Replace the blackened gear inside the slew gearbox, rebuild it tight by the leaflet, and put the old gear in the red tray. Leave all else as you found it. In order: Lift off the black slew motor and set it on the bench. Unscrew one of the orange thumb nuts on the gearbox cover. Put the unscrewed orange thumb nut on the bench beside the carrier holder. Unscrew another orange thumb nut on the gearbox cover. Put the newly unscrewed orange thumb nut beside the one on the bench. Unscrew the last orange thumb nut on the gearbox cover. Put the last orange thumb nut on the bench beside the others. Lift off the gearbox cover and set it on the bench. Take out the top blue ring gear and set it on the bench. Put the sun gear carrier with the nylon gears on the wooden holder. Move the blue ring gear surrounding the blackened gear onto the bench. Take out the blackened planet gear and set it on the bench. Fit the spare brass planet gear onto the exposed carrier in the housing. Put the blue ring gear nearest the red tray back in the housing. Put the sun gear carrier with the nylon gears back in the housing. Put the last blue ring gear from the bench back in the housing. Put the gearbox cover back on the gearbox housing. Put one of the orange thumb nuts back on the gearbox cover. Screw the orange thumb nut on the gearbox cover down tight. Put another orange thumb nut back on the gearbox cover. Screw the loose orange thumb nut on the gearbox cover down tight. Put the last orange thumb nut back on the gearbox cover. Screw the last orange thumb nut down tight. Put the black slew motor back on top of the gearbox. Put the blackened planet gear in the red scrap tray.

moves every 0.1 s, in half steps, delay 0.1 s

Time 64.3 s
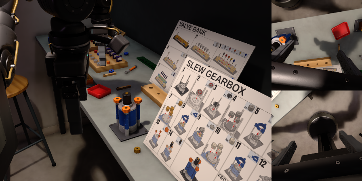C528 R470580366500600500508500400110e472500301 L468598488500600500491500600110e407516491

hold
R500496500 L500496500
R500486500e500488500 L500486500e500488500
R500474500e500472500 L500474500e500472500
R498462499e501460498 L498460499e500460500
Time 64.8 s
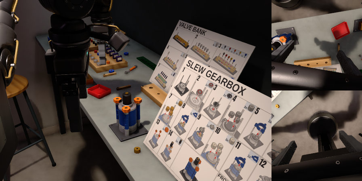C528 R470577366500600500508500400110e471498301 L469595488500600500491500600110e407513491

R500452497e498456499 L498452499e498454499
R498444499e494452498 L501444498e498450496
R500448500e496452499 L500448500e500452497
R500456500e500456500 L498456499e500456500
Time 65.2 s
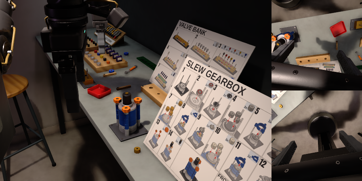C528 R470566366500600500508500400110e470488301 L468585488500600500491500600110e407503490

R500458500e502458501 L500458500e500458500
R500458500e500458500 L500458500e500458500
R500458500e500458500 L500456500e500458500
R500458500e500456500 L498456499e500458500
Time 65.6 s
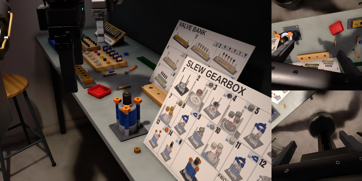C528 R470557366500600500508500400110e471479301 L468576488500600500491500600110e407494490

R500458500e500456500 L500456500e500456500
R501456498e500456500 L500458500e500456500
R500456497e501458498 L500458500e500458500
R500460500e501458498 L501460498e502460501
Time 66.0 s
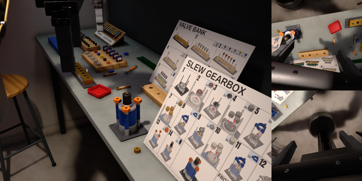C528 R470548366500600500508500400110e471470301 L468567488500600500491500600110e407485490

R500460500e500458500 L500458497e502458501
R500462500e502458501 L498460499e500458503
R498470499e509464502 L500470500e500464506
R498484499e507478501 L500484500e502480504
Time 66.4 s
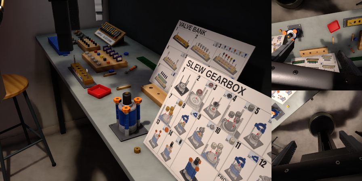C528 R470541366500600500508500400110e471462301 L468559488500600500491500600110e407477490

hold
hold
hold
hold
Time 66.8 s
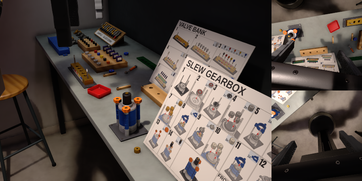C528 R470540366500600500508500400110e472461301 L468559488500600500491500600110e407476491

R503498497
R515498489500508500500
R531500476500516500500
R546500461500524500500
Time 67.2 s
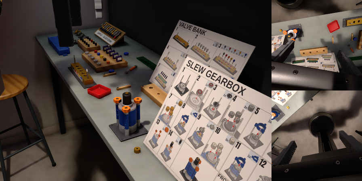C528 R473540364500600500503500400110e472461299 L468559488500600500491500600110e407476491

R557500451500528500500
R553500453500526500500
R538500464500520500500
R518498481500512500500
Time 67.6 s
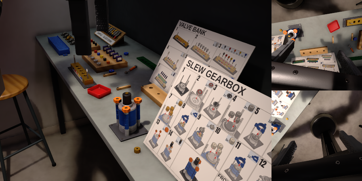C528 R483540355500600500485500401110e475463291 L469558488500600500491500600110e407476491

R507498495
hold
hold
hold
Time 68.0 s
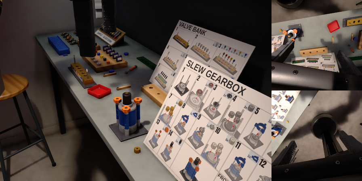C528 R484540354500600500483500401110e476463290 L468559488500600500491500600110e407476491

R500500497 L498500499
L496502502498504499500
L493504505498508499500
L491506508497510497500
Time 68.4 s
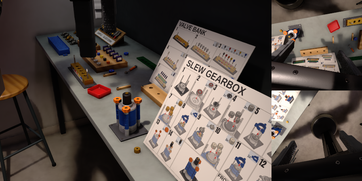C528 R484540354500600500483500401110e476463290 L468559488500600499494501600110e406477491

L487510510495514496500
L484514510494518495500
L481516510494524495500
L479520509492528494500
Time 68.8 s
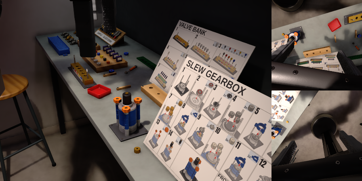C528 R484540354500600500483500401110e476463290 L465562490503600495507505600110e400481495

L479526509491532492500
L479532506491536489500
L480534502491540489500
L483538496490546487500
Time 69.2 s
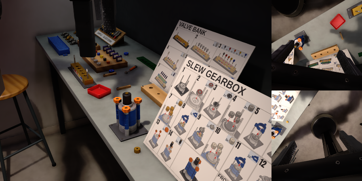C528 R484540354500600500483500401110e476463290 L460568492508599487533510594110e393490500

L488544490489552485500
L493550484489556483500e475564526
L495550478490560478500e481572526
L502552470491564477500e488578527
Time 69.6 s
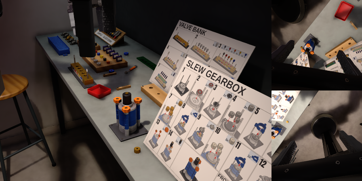C528 R484540354500600500483500401110e476463290 L458578489513596474568510573110e387503505

L508552462491568474500e498576524
L514552452492574469500e506576521
L522550446494578466500e514576520
L526546438494582464500e527572518
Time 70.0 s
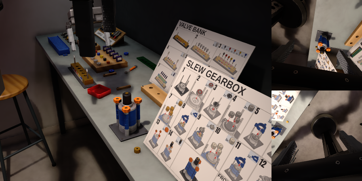C528 R484540354500600500483500401110e476463290 L461589479516591461596496528110e388519509

L530540434495582462500e538568514
L534534429498586459500e545562515
L535528427501588456500e556556511
L536522426502588454500
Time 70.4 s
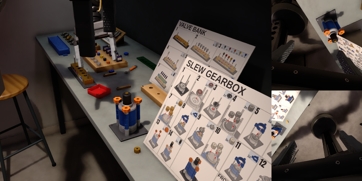C528 R484540354500600500483500401110e476463290 L468597465513586450589468469110e398532512

L536516426503590453500
Re500500500 L532514428503590453500e571526500
L531508432506592453500e575514495
L530502436510596451500e581500490
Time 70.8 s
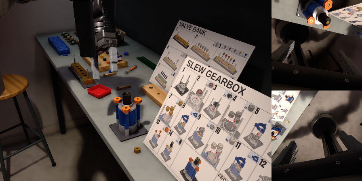C528 R484540354500600500483500401110e476463290 L475600451507583445539447425110e412538512

L527502447513592453500e580488492
L522500461514586459500e573478485
L520496473517584462500e571472484
L517494483521580466500e568462481
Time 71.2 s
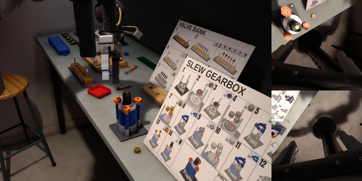C528 R484540354500600500483500401110e476463290 L480600442500588452470454417110e429534509

L518492491521578468500e565456476
L518488500520574473500e555452478
L515486507522570477500e548444475
L514484514524566478500e540440474
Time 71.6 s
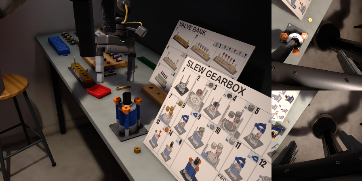C528 R484540354500600500483500401110e476463290 L483597441496594467422477442110e440524504

L513482519524560481500e533442473
L513478522523556485500e529446475
L512480523522550490500e525452477
L511480525521544491500e517450477
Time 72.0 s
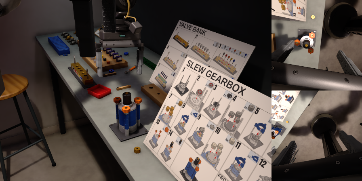C528 R484540354500600500483500401110e476463290 L486594446497599484403493476110e446513499

L509480523516536493500e510454479
L506480521515532494500e507462482
L506484518514526496500e507468485
L503488515513520498500e506474487
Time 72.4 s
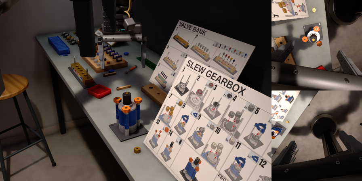C528 R484540354500600500483500401110e476463290 L488590450499600496400499499110e448505496

L504490511508512499500e504484493
R500500500 L502494507504508498500e500488494
L502496504
hold
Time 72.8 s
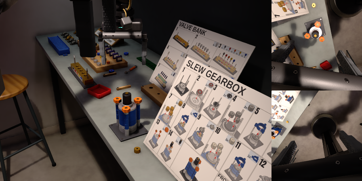C528 R484540354500600500483500401110e476463290 L488588452500600500400500506110e448502495

hold
hold
L501522498502500501460
L503544497502500501460
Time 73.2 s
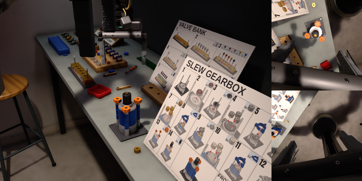C528 R484540354500600500483500401110e476463290 L488590452500600500400500506110e449503494

L503560497500500500460
L504566498500500500460
L501568498500500500460
L503566497500500500466
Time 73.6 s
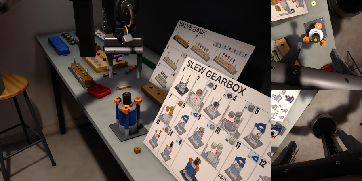C528 R484540354500600500483500401110e476463290 L489603451499600500400499506059e454510494

L503566497
L504564495
L501552498e513542500
L501536498498502499460e505536504
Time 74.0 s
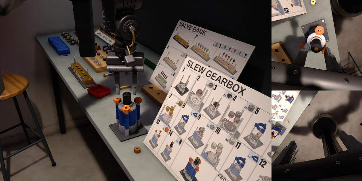C528 R484540354500600500483500401110e476463290 L490616451499600501400499506040e458519494

L500518500
L500506500500498500500
L500506500500498500500
hold
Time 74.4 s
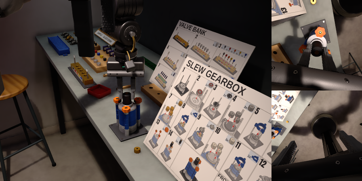C528 R484540354500600500483500401110e475463290 L490618451500600500400500506026e458521494

hold
hold
L500484500
L500458500
L502434501500496500500
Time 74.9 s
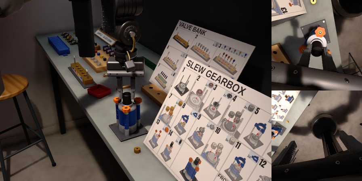C528 R484540354500600500483500401110e475463290 L490616451500600500400500506026e457519495

L506428505500492500500
L534448521500484500500
L566482540502476501500
L585512551502474501500e527502484
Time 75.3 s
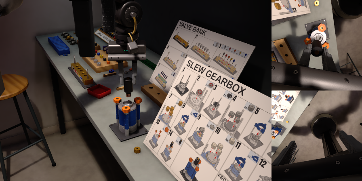C528 R484540354500600500483500401110e475463290 L494604454500600500400500498026e456514494

L593528555501476498500e536514478
L591534556501478498500e542520475
L587534555501478498500e546524471
L587534555501476498500e548522465
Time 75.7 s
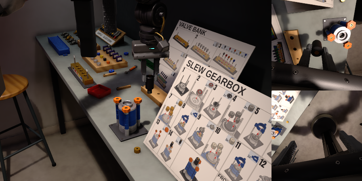C528 R484540354500600500483500401110e476463290 L513610465499600500402499480026e464518489

L587538552501476498500
L579550549501476498500
L567564541501476498500
L541566526503480497500e531560476
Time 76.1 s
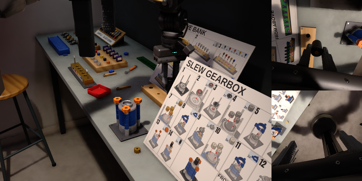C528 R484540354500600500483500401110e476463290 L530619476499600500407498463026e476526479

L515558510503486497500e512558492
L500538503501492498500e504534501
hold
hold
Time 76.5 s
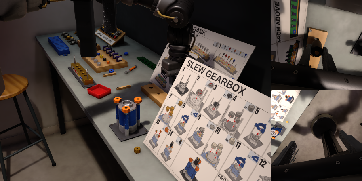C528 R484540354500600500483500401110e476463290 L533629478500600500411500455026e477533478

hold
hold
hold
L500510500
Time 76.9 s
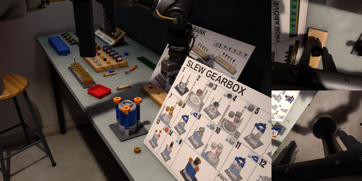C528 R484540354500600500483500401110e476463290 L533629478500600500411500455026e477533478

L501520498
L501526498
L501528498
L500526500
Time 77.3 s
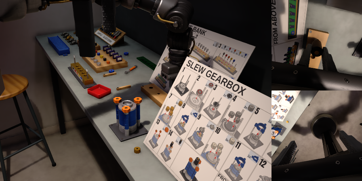C528 R484540354500600500483500401110e476463290 L533633478499600500411500455026e478537477

L500520500
hold
L498502499
hold
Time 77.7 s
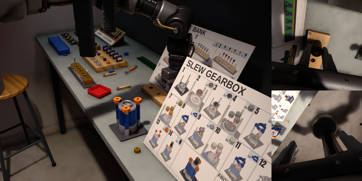C528 R484540354500600500483500401110e476463290 L534636478500600501411500455026e479538476

hold
L500502500500500500514
hold
hold
hold
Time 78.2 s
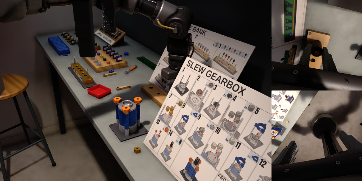C528 R484540354500600500483500401110e476463290 L534636478500600501411500455035e479539476

hold
L498500499
L498488499
L498468499
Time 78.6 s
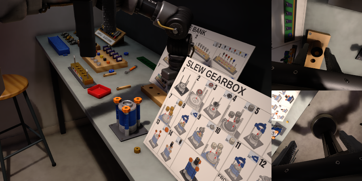C528 R484540354500600500483500401110e476463290 L533637478500600501411500455040e478538477

L500442500500508500500
L500424500499522502500
L488416493499538502500
L470420480500550500500
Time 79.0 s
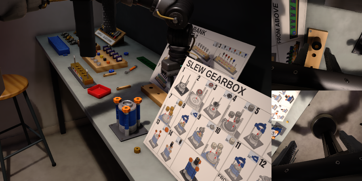C528 R484540354500600500483500401110e476463290 L534624478500600500406500465040e476528479

L445440466500554500493
L425468455500552500500
L415488446499550502500
L411494444499548502500
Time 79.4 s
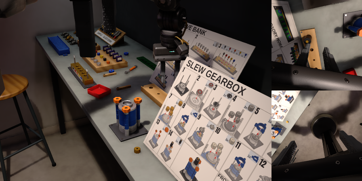C528 R484540354500600500483500401110e476463290 L521614470500600501400500502033e466520488

L414496443499548502500
L414498443500548500500
L426514451500548503500
L447538466500546503500e499514504
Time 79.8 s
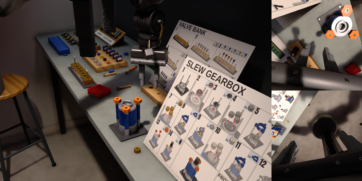C528 R484540354500600500483500401110e476463290 L504613459501600501407501536033e460519493

L471550481499536502500e507518498
L488542493499520502500
L498522499500506500466
L500508500500500500500
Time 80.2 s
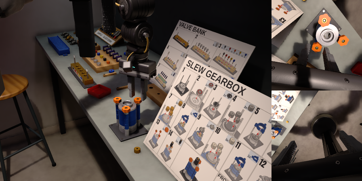C528 R484540354500600500483500401110e475463290 L498621455500600500416499555033e461522492

hold
hold
hold
hold
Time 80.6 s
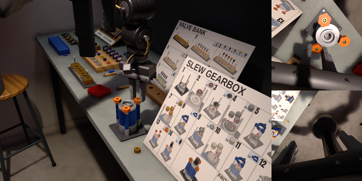C528 R484540354500600500483500401110e475463290 L498622455500600500416499555024e461522492

hold
L500500500500452500500
L500500500500406500500
L500500500500384500500
L500500500500382500500e499504502
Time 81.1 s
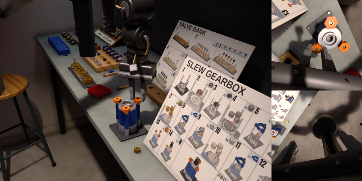C528 R484540354500600500483500401110e475463290 L498622456499600500401499515024e461524493

L500500500500384500500
L500500500500384500500
L500500500501382498500
L500500500501384498500
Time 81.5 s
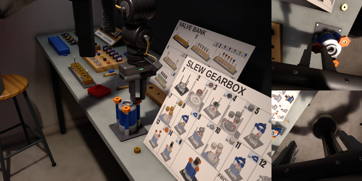C528 R484540354500600500483500401110e475463290 L498622455499600500422500437024e460526494

L500500500501384498500e499506502
L500500500501384498500
L500500500500384500500
L500500500500384500500e500506500
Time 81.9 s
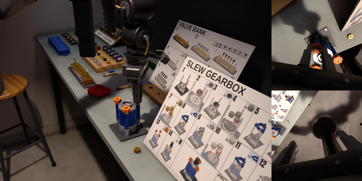C528 R484540354500600500483500401110e475463290 L498622455500600500495500400024e459528494

L500500500500384500500
L500500500500384500500
L500500500500384500500
L500500500500384500500e500504500
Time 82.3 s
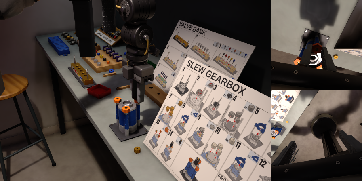C528 R484540354500600500483500401110e476463290 L498622455500600500570500429024e459530495

L500500500500382500500
L500500500500384500500
L500500500500384500500e501496498
L500500500500384500500e504486495
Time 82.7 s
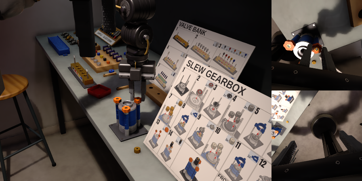C528 R484540354500600500483500401110e476463290 L498622455500600500600500505024e459530495

L500500500500384500500
L500500500500382500500
L500500500500382500500e501508498
L500500500500386500500
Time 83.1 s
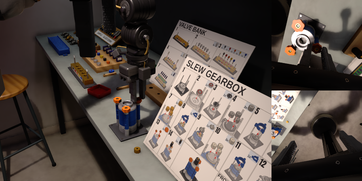C528 R484540354500600500483500401110e475463290 L498622455500600500563500578024e459530495

L500500500500412500500
L500500500500440500510
L500500500500468500507
hold
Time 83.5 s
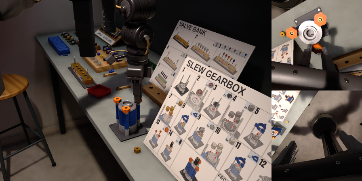C528 R484540354500600500483500401110e476463290 L498622455500600500511500599024e459531495

hold
hold
hold
hold
L498500499500546500500e503490497
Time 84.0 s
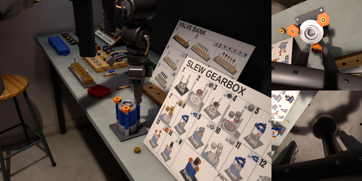C528 R484540354500600500483500401110e476463290 L499622455500600500509500600031e459531495

L498500499500592500500
L500498500500614500500
L500498500500616500500
L500500500500616500500e503490497
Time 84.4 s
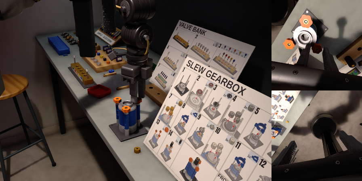C528 R484540354500600500483500401110e476463290 L498622455500600500573500568031e459530495

L500500500500618500500
L500500500500616500500
L500500500500614500500e501490498
L500498500500616500500
